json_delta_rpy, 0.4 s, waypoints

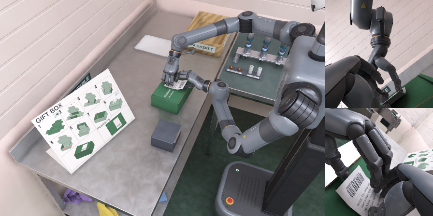R 638 -106 96, 0 2 -100, 6 100 2, 29, tips 18 24 123, 26 70 125, 6 70 125, -15 71 121. L 583 -99 120, 79 -5 -61, -61 5 -79, 42, tips 17 -14 122, 26 -72 124, 6 -72 125, -15 -71 121. Base. Camera 262 949 1099, 26 -62 -74, -93 -38 0

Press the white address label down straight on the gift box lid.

{"right": {"position": {"x": 0.1, "y": -2.4, "z": -9.2}, "rotation": {"roll": -0.3, "pitch": 0.0, "yaw": 0.1}, "thumb": {"thumb_x": -1.5, "thumb_y": 0.2, "thumb_z": 0.3}, "index": {"index_x": 0.0, "index_y": 2.1, "index_z": 0.9}, "middle": {"middle_x": 0.0, "middle_y": 0.1, "middle_z": 0.1}, "ring": {"ring_x": -0.4, "ring_y": 0.0, "ring_z": 0.0}}, "left": {"position": {"x": -2.0, "y": -1.0, "z": 1.5}, "rotation": {"roll": 0.0, "pitch": 0.3, "yaw": -0.1}, "grip": 0.40, "thumb": {"thumb_x": -1.8, "thumb_y": -3.6, "thumb_z": 1.1}, "index": {"index_x": -0.4, "index_y": 0.2, "index_z": 0.0}, "middle": {"middle_x": 0.0, "middle_y": -0.1, "middle_z": 0.0}, "ring": {"ring_x": -0.5, "ring_y": -0.5, "ring_z": -0.1}}}
